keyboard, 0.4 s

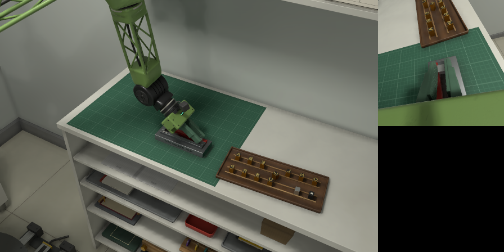R 53 879 943, 71 59 -39, -48 0 -88, 16. Base. Camera 924, 1 65 76, 100 -1 0

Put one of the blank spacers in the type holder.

> f1 z10
